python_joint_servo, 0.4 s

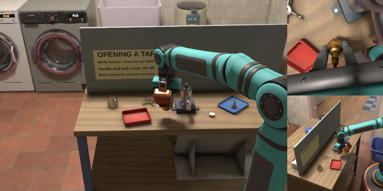R joints -4 -7 112 0 75 -138, 575 32 917, 0 -1 -100, -62 -78 0, 33. Camera -413 582 1646, 78 -35 -52, -42 -91 -2
arm.servo_j([-0.065, -0.126, 1.950, -0.006, 1.314, -2.402])
arm.gripper.move(0.033)

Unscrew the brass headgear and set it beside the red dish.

arm.servo_j([-0.077, -0.110, 2.016, 0.000, 1.239, -2.349])
arm.gripper.move(0.025)
